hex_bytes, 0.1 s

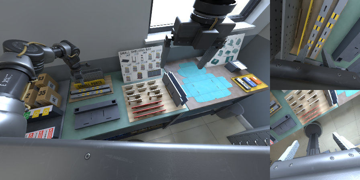R 148 200 235, 0 100 0, 100 0 -3, 110. L -435 605 498, -8 99 -9, 40 -5 -92, 44. Base. Head 2 56. Camera 763, 0 83 56, 100 0 0

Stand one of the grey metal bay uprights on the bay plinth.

8008008008008008000007F87E58E08338478A599B800800800800800
